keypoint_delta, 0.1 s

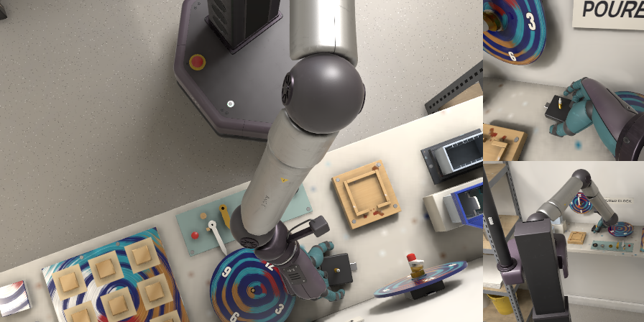R 181 1299 -42, 57 81 13, 22 0 -97, 50, tips 15 2 125, 15 91 126, 6 43 74, -10 40 66, -21 39 59. Base. Camera 1320, 1 99 13, 100 -1 0

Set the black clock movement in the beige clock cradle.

R500500500501501493498501507t500505500i500495500m500500500r500500500l500500500 B500500500
